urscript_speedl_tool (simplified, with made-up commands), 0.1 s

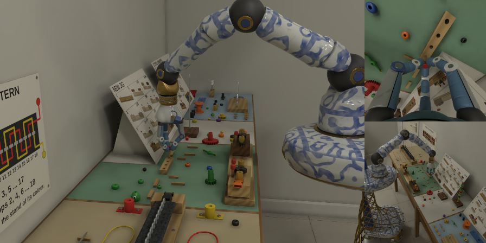R -47 444 1253, 0 100 0, -98 0 18, 7, tips 0 -11 146, 10 5 146, -11 6 146. Base. Camera 503, 0 27 96, 100 1 0

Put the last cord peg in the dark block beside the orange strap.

speedl(in_tool([-0.007, -0.010, -0.139, 0.00, 0.00, 0.00]), a=5)
rq_move(255)
set_thumb([0.000, 0.000, 0.000])
set_index([0.000, 0.000, 0.000])
set_middle([0.000, 0.000, 0.000])
set_base([0.000, 0.000, 0.00])
